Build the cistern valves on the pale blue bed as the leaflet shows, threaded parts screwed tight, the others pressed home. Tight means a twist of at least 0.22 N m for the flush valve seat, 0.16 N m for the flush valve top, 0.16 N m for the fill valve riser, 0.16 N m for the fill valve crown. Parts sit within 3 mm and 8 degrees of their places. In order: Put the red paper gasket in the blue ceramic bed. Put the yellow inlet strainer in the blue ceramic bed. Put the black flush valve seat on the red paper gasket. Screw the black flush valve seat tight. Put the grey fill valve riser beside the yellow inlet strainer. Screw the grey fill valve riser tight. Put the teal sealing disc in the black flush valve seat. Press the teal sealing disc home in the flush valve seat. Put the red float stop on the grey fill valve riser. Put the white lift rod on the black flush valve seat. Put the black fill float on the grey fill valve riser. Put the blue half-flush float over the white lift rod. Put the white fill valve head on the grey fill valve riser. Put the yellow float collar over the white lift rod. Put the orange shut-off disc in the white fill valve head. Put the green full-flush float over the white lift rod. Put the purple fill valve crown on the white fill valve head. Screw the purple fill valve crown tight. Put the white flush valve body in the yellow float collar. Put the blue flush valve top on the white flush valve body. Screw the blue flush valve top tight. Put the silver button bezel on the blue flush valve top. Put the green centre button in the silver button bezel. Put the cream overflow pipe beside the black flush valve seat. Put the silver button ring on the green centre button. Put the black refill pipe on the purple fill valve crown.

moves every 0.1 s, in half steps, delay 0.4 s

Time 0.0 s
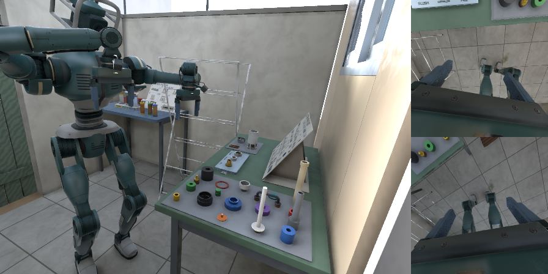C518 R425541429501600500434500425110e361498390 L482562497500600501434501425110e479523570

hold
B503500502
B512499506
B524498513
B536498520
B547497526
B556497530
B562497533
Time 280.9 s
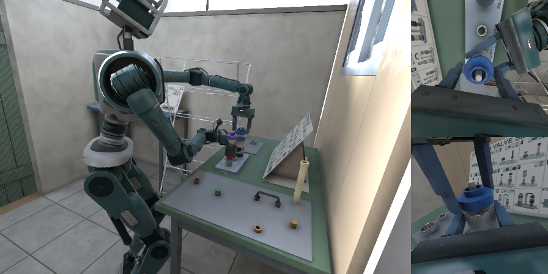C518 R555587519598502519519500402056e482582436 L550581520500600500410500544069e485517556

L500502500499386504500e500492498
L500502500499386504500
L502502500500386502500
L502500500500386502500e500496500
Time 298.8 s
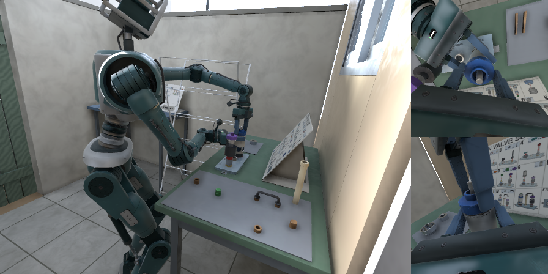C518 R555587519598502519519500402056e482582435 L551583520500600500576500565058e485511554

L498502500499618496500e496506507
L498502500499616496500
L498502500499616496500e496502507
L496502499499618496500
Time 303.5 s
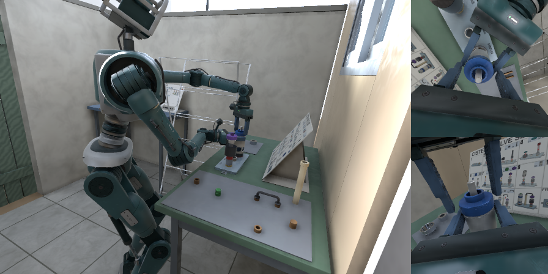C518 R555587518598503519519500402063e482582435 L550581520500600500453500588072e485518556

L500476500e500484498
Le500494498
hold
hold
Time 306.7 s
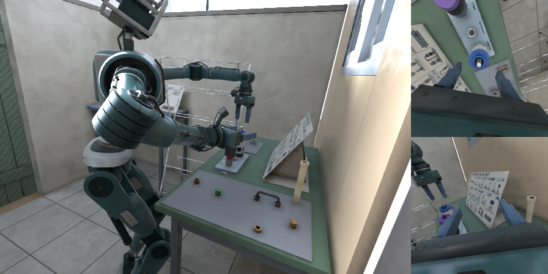C518 R541555435577504564564500423080e470526338 L550566520500600500453500588072e484510556

R453484404500488498500
R450484406502488498500
R454486419502488498500
R463490435500490498500
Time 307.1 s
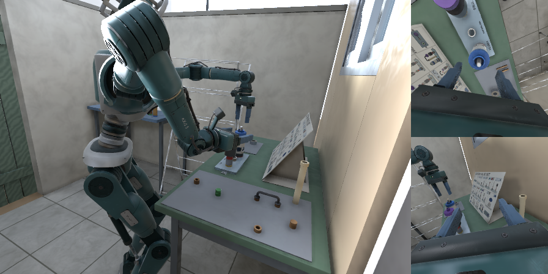C518 R534553421571504570570500429080e474493344 L550566520500600500453500588072e484510556

R478494461
R491496484
R499498496502500498500
hold
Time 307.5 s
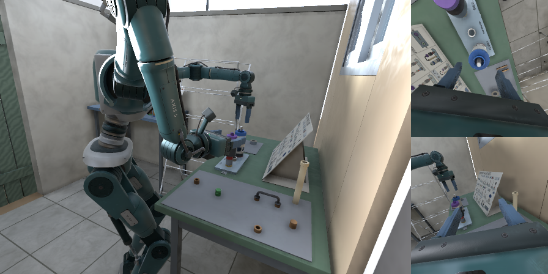C518 R524551404564505576576501436080e472477351 L550566520500600500453500588072e484510556

hold
R500500500
hold
L500500502 B500500499
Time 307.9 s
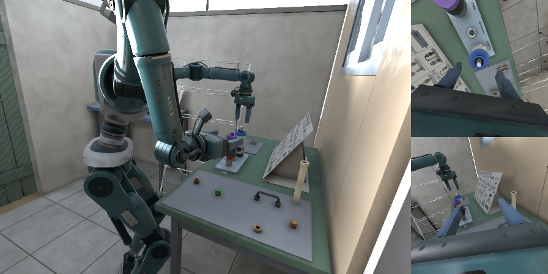C518 R522550400563504577577500437080e471475352 L550566520500600500453500588072e484510556

L497500505 B500500498
L496500507 B500500496
L496500509500498500500 B500500495
L496500509 B500500494
L495500513500496500500 B500500493
L493500515500496500500 B500500492
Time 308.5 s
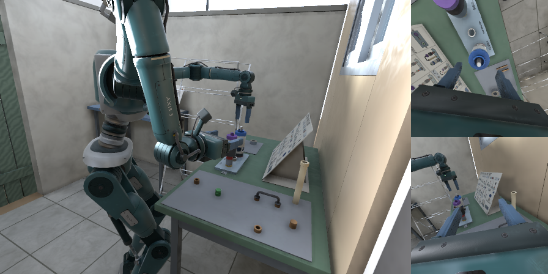C518 R522550400564504577577500436080e471475352 L550566520500600500453500588072e484510556

L492500517500496500500 B500500491
L492500519500496500500 B500500490
L492500521500496500500 B500500489
L491500523500496500500 B500500488
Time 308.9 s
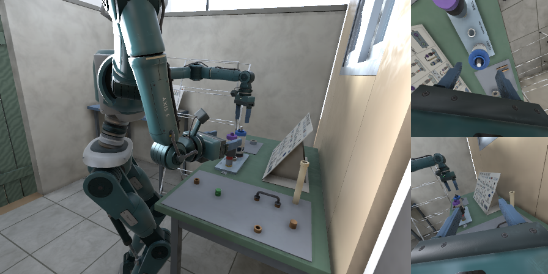C518 R521550398565504576576500435080e469475351 L550566520500600500453500588072e485510557

L491500525500494500500 B500500487
L488500526500494500500e487494522 B500500486
Re507500504 L486500528500494500500e485492523 B500500485
L486498530500494500500 B500500484
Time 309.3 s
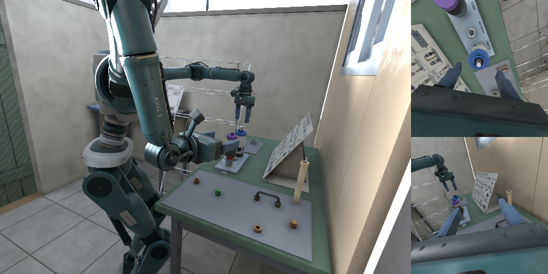C518 R519550395567504574574500433080e466475349 L550566520500600500453500588072e486510559

L487500532500494502500 B500500483
L487500532500492502500 B500500482
L485502534500492500500 B500500481
L482500535502492500500 B500500480
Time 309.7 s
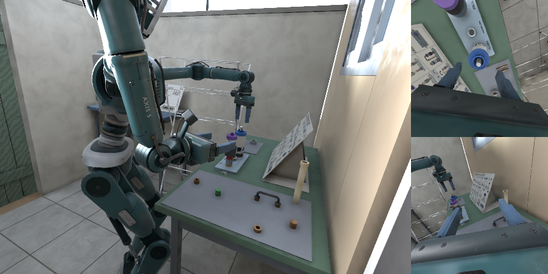C518 R516550391570504571571500430080e462475348 L550566520501600500453500588072e487509561

L484500537502492500500 B500500480
L484500537500492500500 B500500479
L484500539500492500500 B500500478
L481500541500492500500e475494533 B500500478
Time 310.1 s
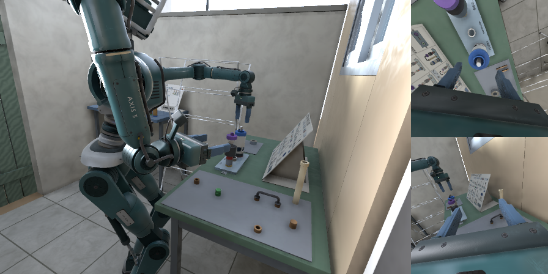C518 R512550386574504568568500426080e456475346 L550566520500600500453500588072e488509563

L481500541500490500500 B500500478
L481500543500490500500 B500500477
L481500543500490500500 B500500476
L481498543500490500500 B500500475
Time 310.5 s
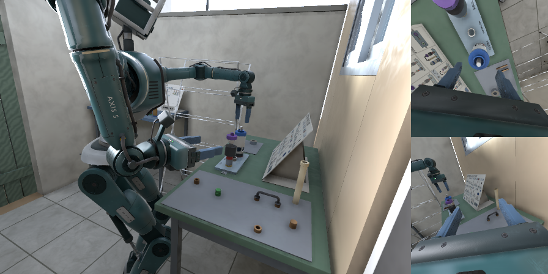C518 R507550381578504563563500422080e449475344 L550566520500600500453500588072e490509565

L480498545500490500500 B500500475
L480500545500492502500 B500500475
L480500547500490502500 B500500475
L478500546500490500500 B500500475
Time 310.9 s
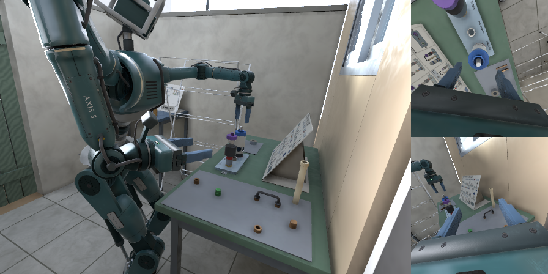C518 R502550375582504558558500418080e441475342 L550566520500600500453500588072e492509568

L478500546500490500500e468496534 B500500474
L480500547500490500500 B500500474
L480500547500490500500 B500500474
L480500547502490500500 B500500474
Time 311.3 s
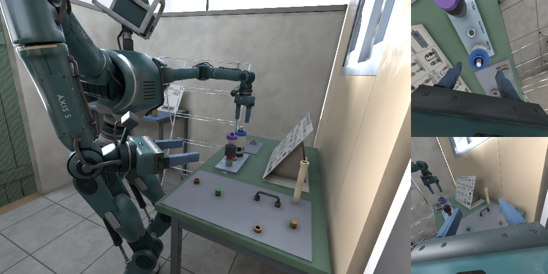C518 R495550369586504551552500414080e432475341 L550566520500600500453500588072e494510570

L480500547502490500500 B500500474
L480500547500490500500 B500500474
L478500548500490500500 B500500474
L478500548500490500500 B500500474
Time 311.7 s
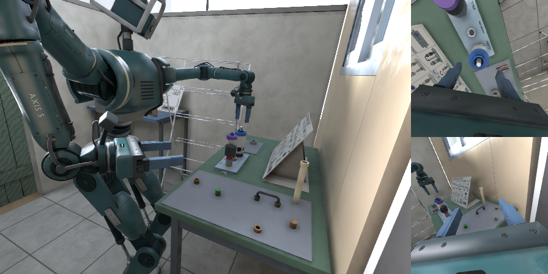C518 R488550364589504545545500411080e422475340 L550566520500600500453500588072e495510571

L480500547500490500500 B500500474
L480500545500490500500 B500500474
L480500545500490500500 B500500474
L480500545500490502500 B500500475
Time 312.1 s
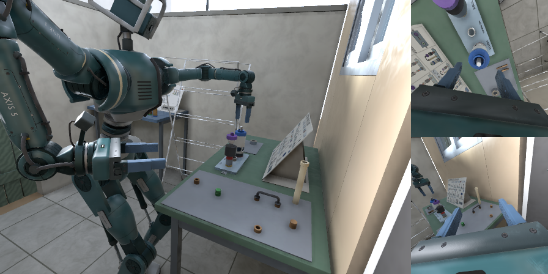C518 R480550359592504538538500407080e413475340 L550566520500600500454500589072e496511573

L480500545500490502500 B500500476
L481500543502490500500 B500500476
L481500543502490500500 B500500476
L481500541500490500500 B500500477
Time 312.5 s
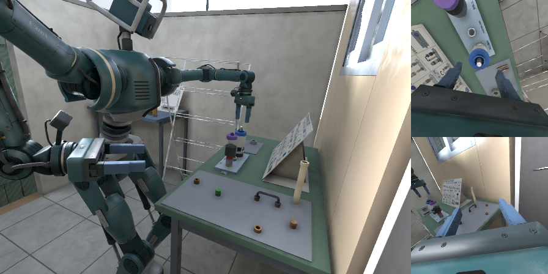C518 R472550355595504531531500405080e404475341 L551566520501600500454501589072e498512573

L483500541500490500500 B500500478
L484500539500492500500 B500500478
L484500539500492500500 B500500478
L484500537500492500500 B500500479
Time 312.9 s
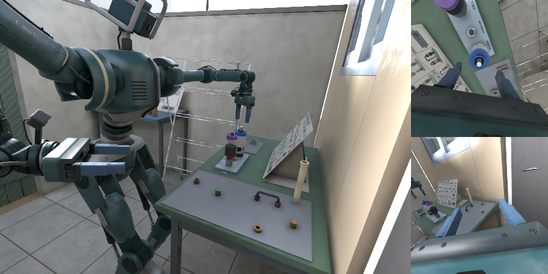C518 R464550351597504524524500403080e395475342 L551566520500600500454500589072e498514574

L484500536500492500500 B500500480
L484500536500492500500 B500500481
L485500534500494500500 B500500482
L485500532500494500500 B500500483
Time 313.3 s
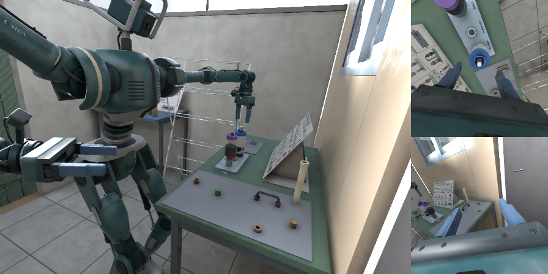C518 R456550348598504518518500402080e387475344 L551566520500600500453500589072e499515574

L488500530502494500500 B500500483
L488500528502494500500 B500500484
L488502526500494500500 B500500485
L488502526500494500500 B500500486
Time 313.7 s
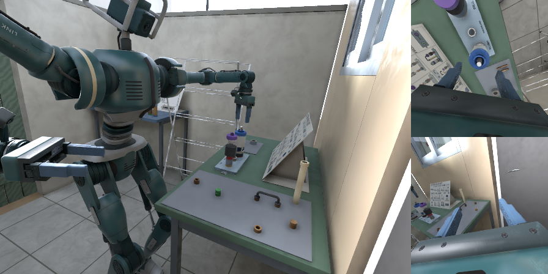C518 R450550346599504512512500401080e381475346 L551566520500600500454500589072e498517574

L491500525500494500500 B500500487
L492500521500496500500 B500500488
L492500519500496500500 B500500489
L492500519500496500500e484510507 B500500490
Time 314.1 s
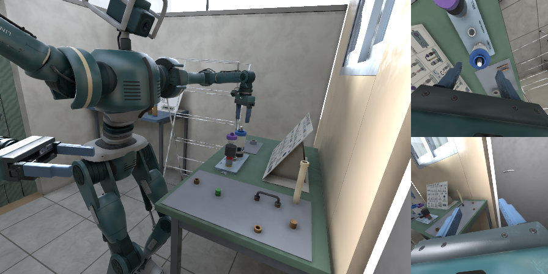C518 R444550345600504507507500400080e375475348 L551566519500600500454500589072e498518573

L494500517500496500500e487512503 B500500491
L495500513 B500500493
L496500511500498500500 B500500494
L494502509 B500500495
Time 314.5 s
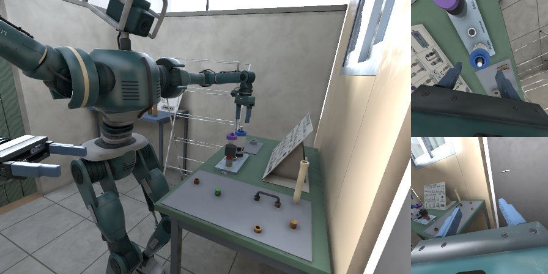C518 R440550344600504504504500400080e371475350 L551566519500600500454500589072e498519572

L496500507500498500500 B500500495
L499500506 B500500496
L499500504500498500500
hold
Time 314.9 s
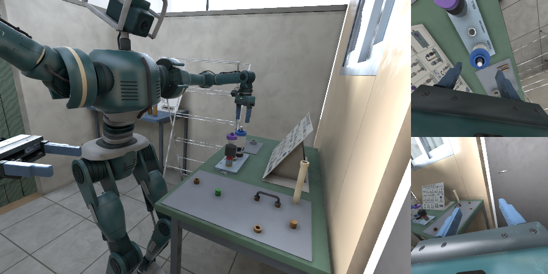C518 R437550344600504502502500400080e369475351 L551566519500600500454500589072e498521572

L500500502
hold
hold
hold
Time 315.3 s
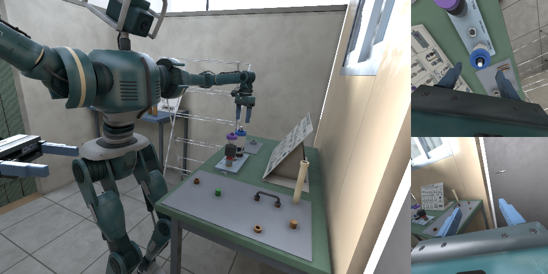C518 R436550344600504501501500400080e367475351 L551566519500600500454500589072e498521572

L505514524500488500500
L512530550500474500500
L514540570500466500500
L517544575500464500503
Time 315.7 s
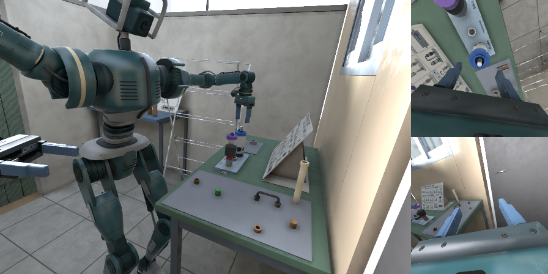C518 R436550344600504501501500400080e367475351 L551566520500600500454500589072e498521572

L516546577500460500500
L516546577500460500500e471512510
L516546579500460500500
L518546577500462500500
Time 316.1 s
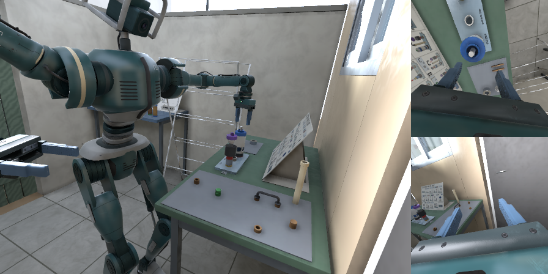C518 R436550344600504501501500400080e367475351 L553573530500600500438500579072e493522574

L518548579500462500500
L516548577500460500500
L516548577500460500500
L518546577500460500500
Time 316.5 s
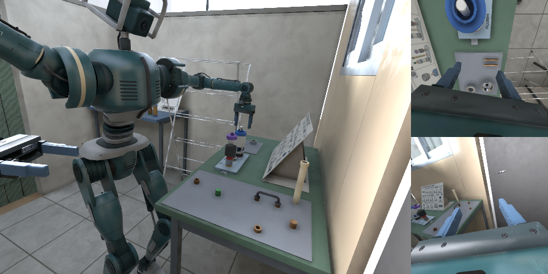C518 R436550344600504501501500400080e367475351 L556583547500600500418500558075e488524576

L518546577500462500500e513506495
L516546577500462500500e516510493
L516542569500466498500
L514534558500470498500
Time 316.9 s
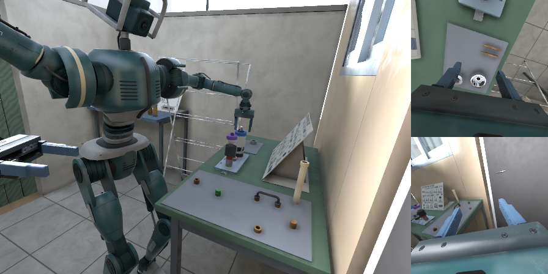C518 R436550344600504501501500400080e367475351 L559593563500600500405500533075e487524577

L509520535500482500500
hold
hold
hold
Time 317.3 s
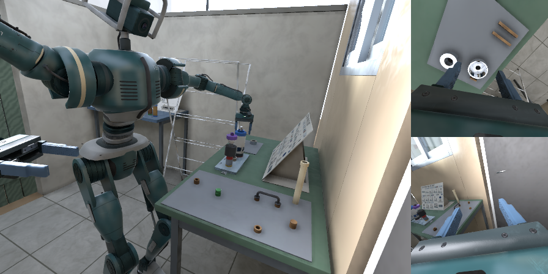C518 R436550344600504501501500400080e367475351 L562602578500600500400500507075e490525575

hold
hold
L498500500
L498502498
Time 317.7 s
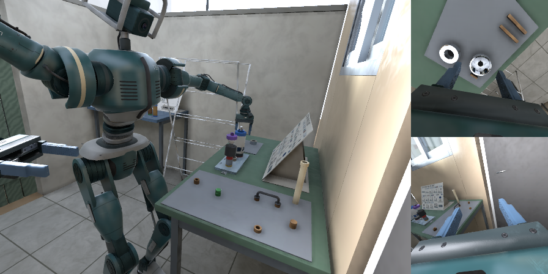C518 R436550344600504501501500400080e367475351 L563603581500600500400500502075e493524574

hold
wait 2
L498512502
L495526505
L495536505
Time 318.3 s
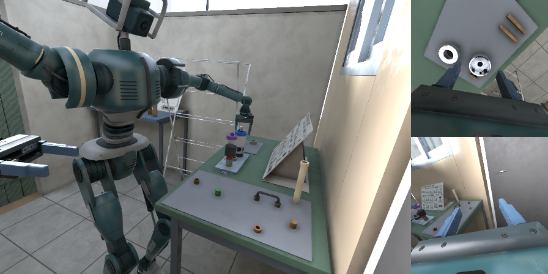C518 R436550344600504501501500400080e367475351 L563604581500600500400500502075e492524574

L498540502
L500534500
L500524500500500500460
L500512500500498500460
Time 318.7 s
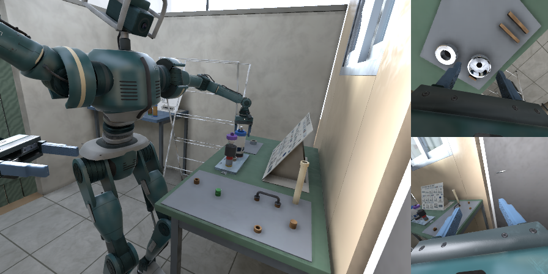C518 R436550344600504501501500400080e367475351 L562607582500600500400500502075e493524574

L500506500500498500460
L500504500500500500460e502494498
L500502500500502500460e502494498
L500502500500500500490e504496499
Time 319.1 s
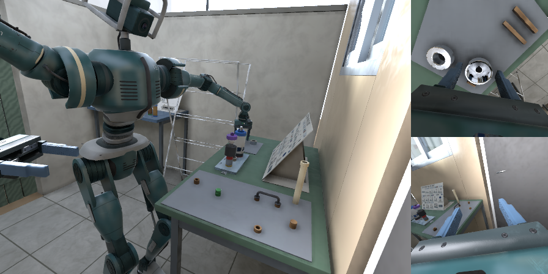C518 R436550344600504501501500400080e367475351 L562613582500600500400500502066e496524573

L500502500500500500490
L500502500500500500490
hold
hold
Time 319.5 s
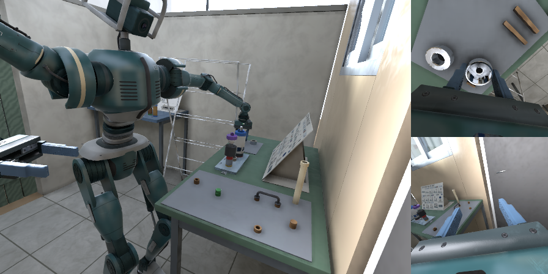C518 R436550344600504501501500400080e367475351 L562614582500600500400500502053e497523572

L498480498
L498456491
L492434468
L488424442
L484424423
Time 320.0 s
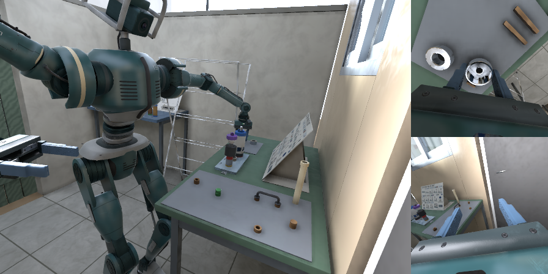C518 R436550344600504501501500400080e367475351 L562613582499600500400499502053e497523572

L481430414
L482432410e485502505
L480434410e493502503
L480434410500502500500e500500500
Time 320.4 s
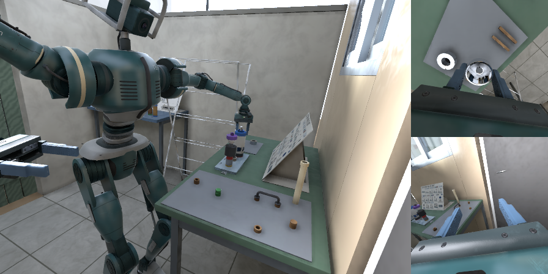C518 R436550344600504501501500400080e367475351 L561600573500600500400500501053e490523576

L480434410e511500496
L483432408e522496492
L483436408500500502500e529498490
L481440408
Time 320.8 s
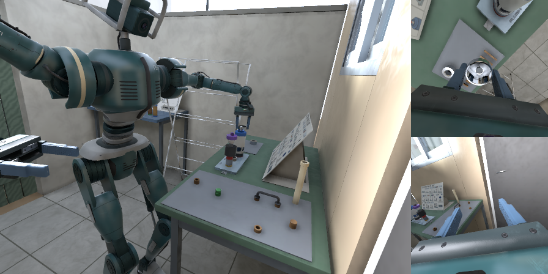C518 R436550344600504501501500400080e367475351 L557586555500600500400500501053e486522577

L481446408
L482466419
L487486436500500502500
L493502464
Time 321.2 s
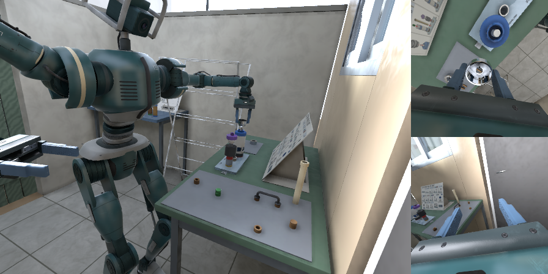C518 R436550344600504501501500400080e367475351 L554572536501600500400501502053e489522576

L499506487
hold
L500502500
hold
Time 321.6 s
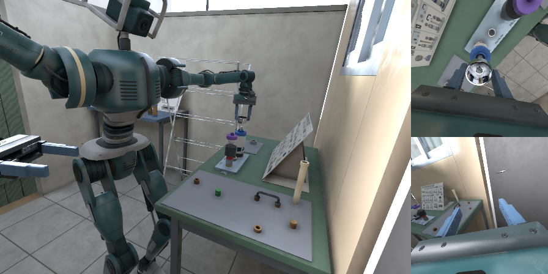C518 R436550344600504501501500400080e367475351 L550566520500600501400500502053e497520573

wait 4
L500500502
hold
hold
hold
L500508498
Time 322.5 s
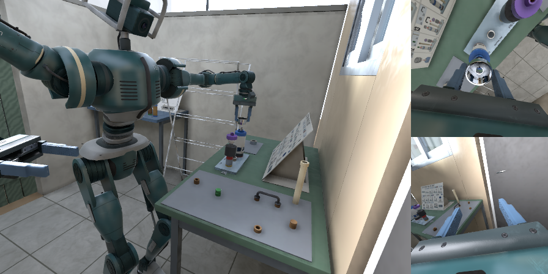C518 R436550344600504501501500400080e367475351 L550567520500600500400500501053e498520572

L500516498
L500516498
L500512498
L500510500
L500510500
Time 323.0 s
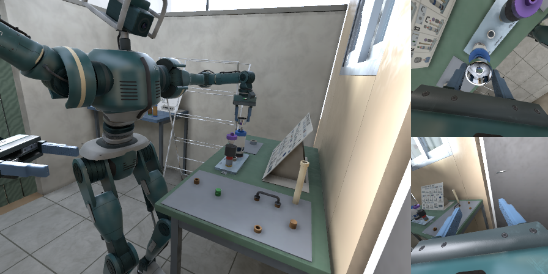C518 R436550344600504501501500400080e367475351 L550567520500600500400500501053e497520572

hold
L500502500
hold
hold
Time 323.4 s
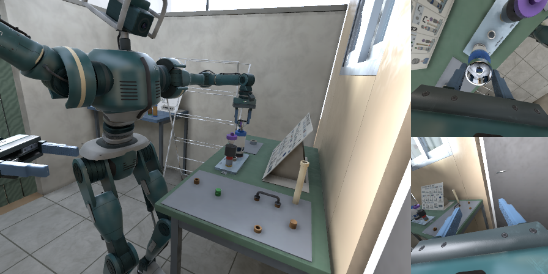C518 R436550344600504501501500400080e367475351 L551570520500600500400500502053e497520572

L500510500
L500518500
L500518500
L500514500
L500510500
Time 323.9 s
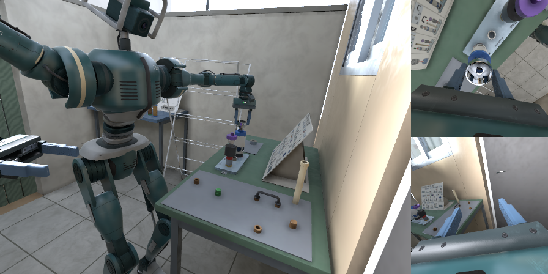C518 R436550344600504501501500400080e367475351 L551571520500600500400500502053e497520572

L500508500
L500506500
hold
hold
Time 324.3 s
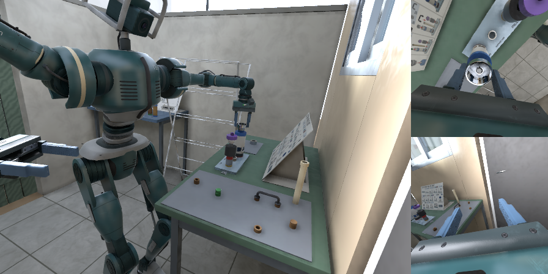C518 R436550344600504501501500400080e367475351 L550575520500600500400500502053e497520572

L500490502
L500476502
L500464500
L500462500
L500472500
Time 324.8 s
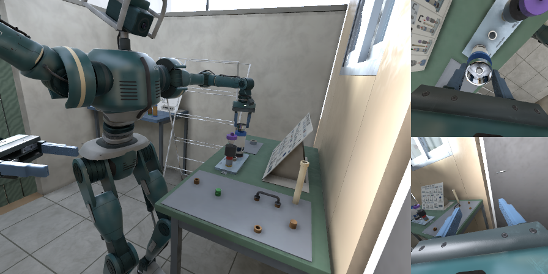C518 R436550344600504501501500400080e367475351 L550575520500600500400500502053e497520572

L500484502
hold
hold
hold
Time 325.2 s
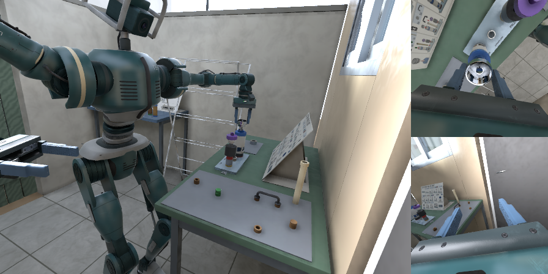C518 R436550344600504501501500400080e367475351 L550568520500600500400500501053e497520572

L500504498
L501510496
L501512496
L500512498
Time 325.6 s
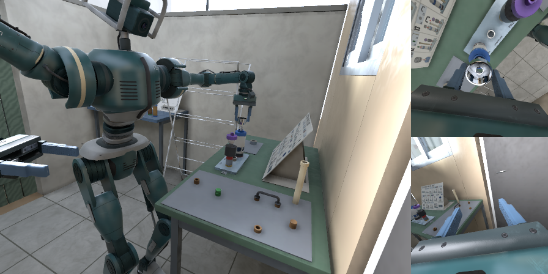C518 R436550344600504501501500400080e367475351 L550566520500600500400500501053e497520572

L500510500
L500512500
L500512500
L500510500
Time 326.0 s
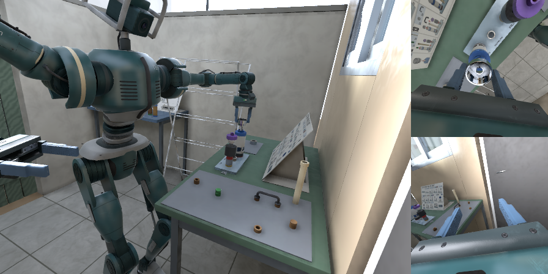C518 R436550344600504501501500400080e367475351 L551568519500600500400500501053e498520572

hold
hold
hold
L500510500
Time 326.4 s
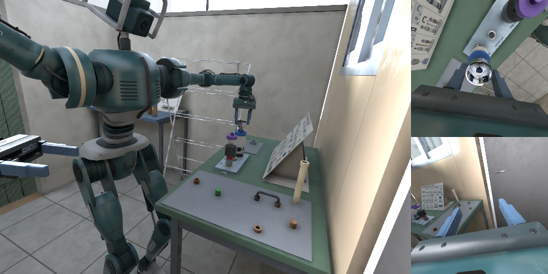C518 R436550344600504501501500400080e367475351 L551571519500600500400500501053e498519572

L500518500
L500518500e498506500
L500512500e498510500
L502510500e500506500
L500510500
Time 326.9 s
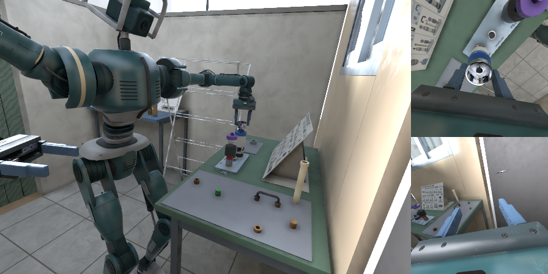C518 R436550344600504501501500400080e367475351 L550572519500600500400500502053e497519572

hold
hold
L500500502
hold
